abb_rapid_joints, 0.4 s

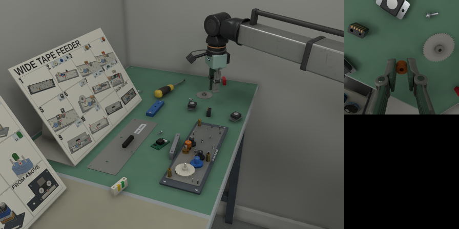R joints 26 93 185 197 0 -93 -64, 807 -367 68, 0 0 -100, 62 -79 0, 16. Torso joints 580. Base. Camera 578 673 561, 30 -81 -50, -94 -35 0
MoveAbsJ [25.8,93.1,185.4,197.4,-0.1,-93.3,-64.0], vmax, fine, tool0;
g_MoveTo 16.4;
Set_torso [580.4];
Set_base [0.0,0.0,0.0];

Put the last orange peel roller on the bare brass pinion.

MoveAbsJ [18.2,93.3,162.8,174.5,-0.3,-93.4,-71.0], vmax, fine, tool0;
g_MoveTo 9.9;
